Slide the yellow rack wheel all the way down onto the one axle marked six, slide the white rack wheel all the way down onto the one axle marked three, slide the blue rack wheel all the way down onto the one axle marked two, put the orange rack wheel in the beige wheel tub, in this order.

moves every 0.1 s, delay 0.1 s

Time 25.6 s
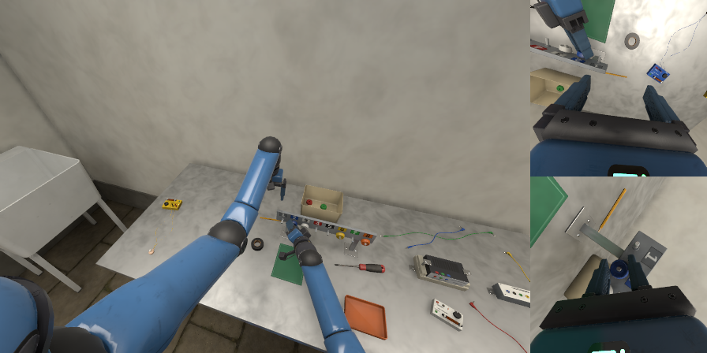C543 R529699384484540590432429520034e551658254 L503659390500600500401500516094e476621318

R500500501500500500512
hold
hold
hold
hold
R500499500
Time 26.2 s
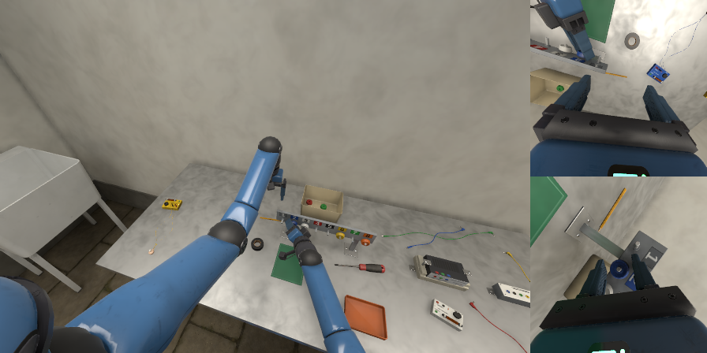C543 R529699385484540590432429520046e551658255 L503659390500600500401500516094e476621318

R499499495
R496499486499500498500
R497501474498500495500
R501501463497500490500
R516501463496500487500
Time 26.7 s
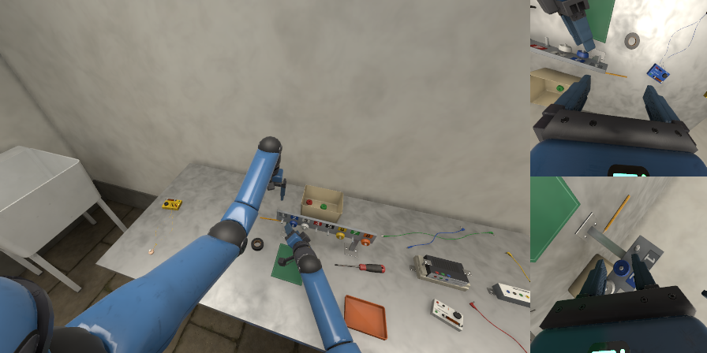C543 R528699374488544589426436522046e552660244 L503659390500600500401500516094e476621318

R536500473496500486500
R549501482496500486500
R554501484496501485500
R554501484495501485500
R554501484495500485500
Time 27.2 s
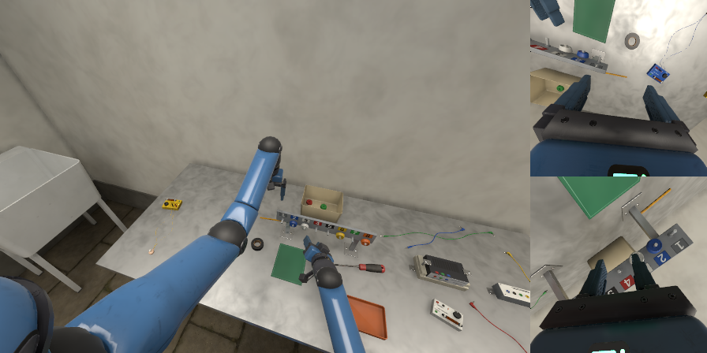C543 R553699362502553585412460526046e555662233 L503659390500600500401500516094e476621318

R554500484496500485500
R554499484496501485500
R554500483495501485500
R554500484495500485500
R549500486496500487500
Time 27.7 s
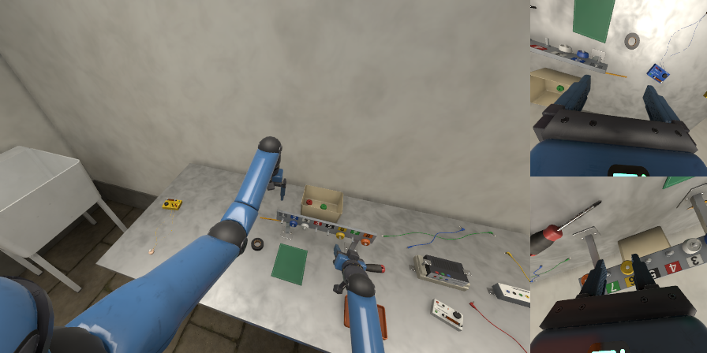C543 R583699354517557580405489528046e555662229 L503659390500600500401500516094e476621318

R542500488497501489500
R532499495498501493500
R523499506
R515500511
R507500509
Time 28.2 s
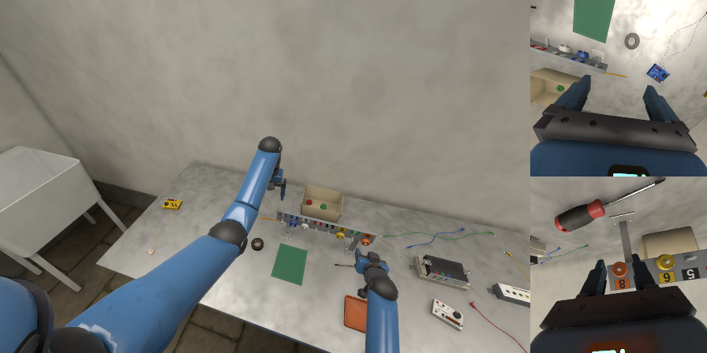C543 R599699353523557579404500528046e557662233 L503659390500600500401500516094e476621318

R503499505
hold
hold
hold
R500500500
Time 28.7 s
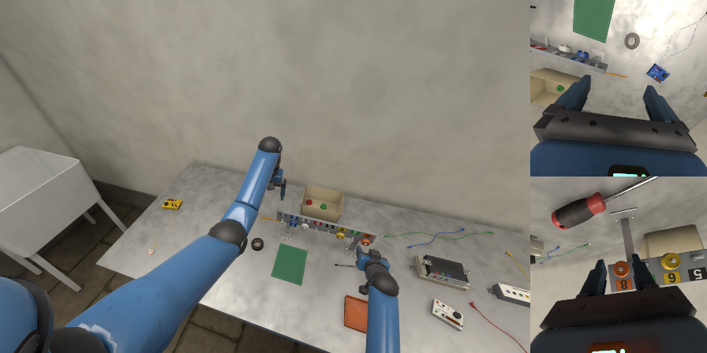C543 R600699355523557578404500529046e557662234 L503659390500600500401500516094e476621318

R500500501
R501500505
R503500509
R504499512
R503499512
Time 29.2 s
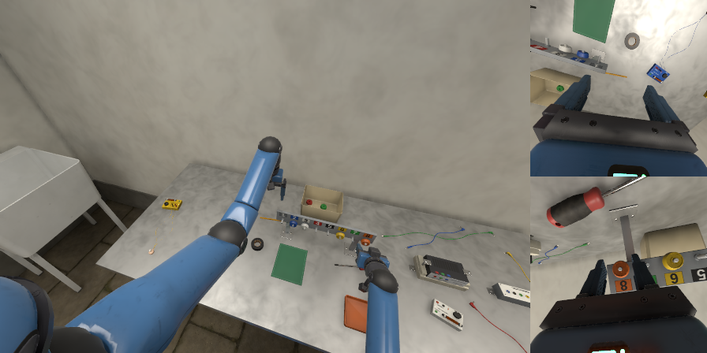C543 R601699358523557579404500529046e559661237 L503659390500600500401500516094e476621318

R503500510
R503500507
R502499504
R500499502
hold
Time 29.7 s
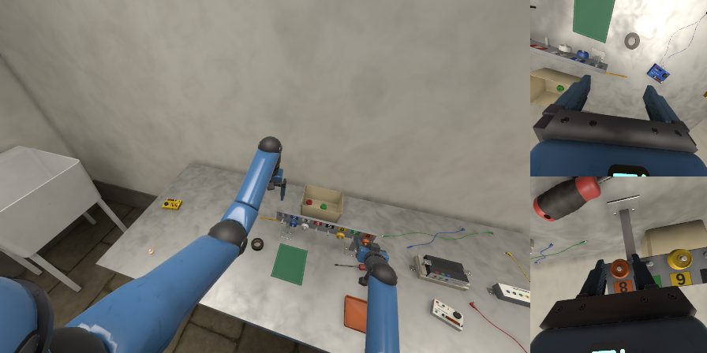C543 R602699362523557578404500529046e560661241 L503659390500600500401500516094e476621318

R500500500
R500500500500500500460
R500500500500500500460
R500500500500500500460
R500499500500500500463
R500499498
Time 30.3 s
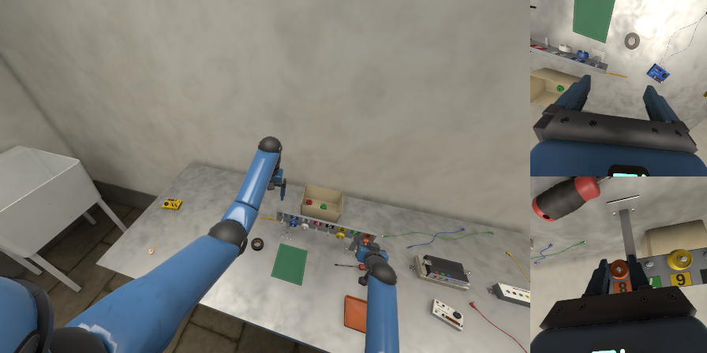C543 R602699362523557578404500529034e560661241 L503659390500600500401500516094e476621318

R498500493
R496500487
R495500483498501501500
R496500481495503502500
R500496479492505504500
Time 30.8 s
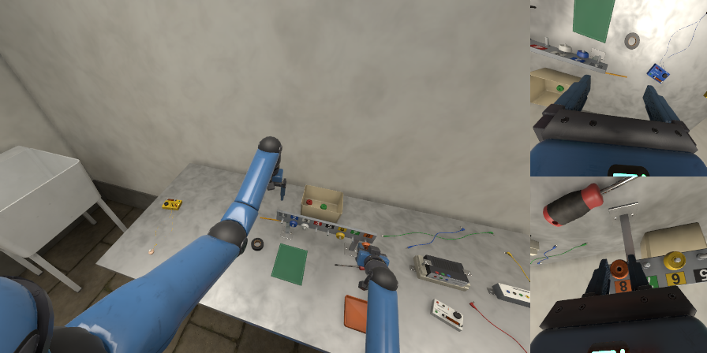C543 R600699356524560577405499530034e558662236 L503659390500600500401500516094e476621318

R505491477489507506500
R512486481488508507500
R518482487487509508500
R520480490486509508500
R521479491487508507500
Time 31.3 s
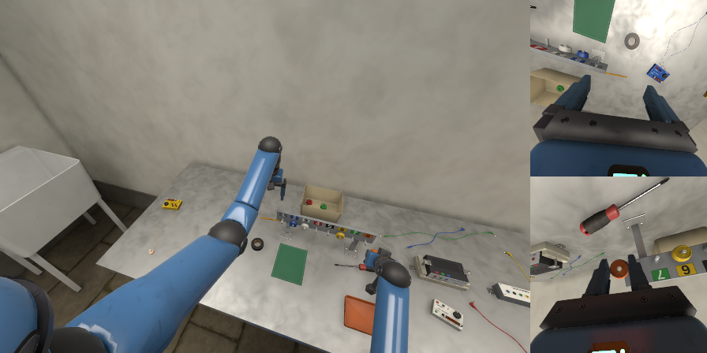C543 R606692346525577559410496544034e561661241 L503659390500600500401500516094e476621318

R521479491487508507500
R521479491486508508500
R521478491486509508500
R520478491487508507500
R519479491487508507500
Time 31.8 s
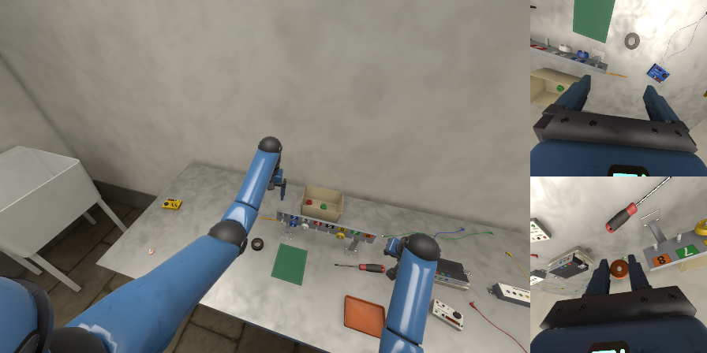C543 R617681341520592533419497558034e571656258 L503659390500600500401500516094e476621318

R517481492488507506500
R513485494491505505500
R508490496495504503500
R504495498498502501500
R501498499
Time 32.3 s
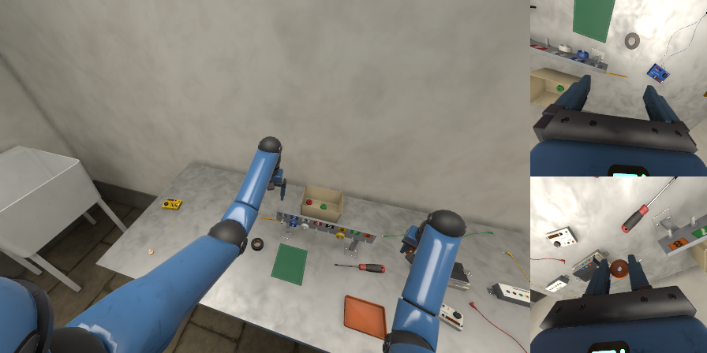C543 R624673337514598516425500567034e578651267 L503659390500600500401500516094e476621318

hold
hold
hold
B503500504
B507500511
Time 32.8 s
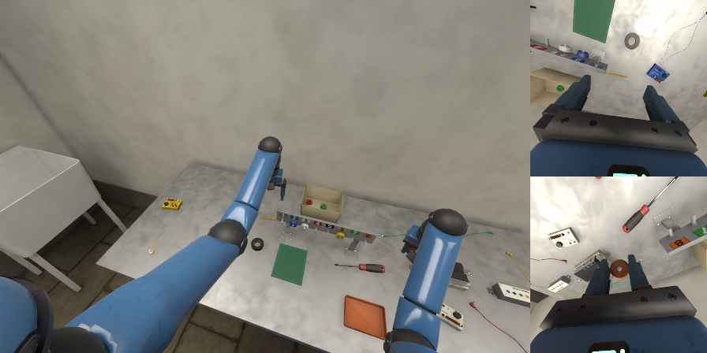C543 R624673338514598516425500567034e578651267 L503659390500600500401500516094e476621318

B512500519
B517501525
R499500502499500500500 B522501531
B525501537
B527501541
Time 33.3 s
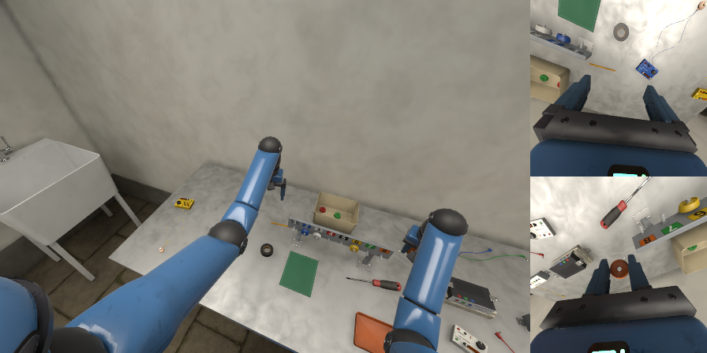C543 R624673337514598516425500567034e578651267 L503659390500600500401500516094e476621318

R500500500 B528501544
B529501545
B529502545
B529502543
B527501541
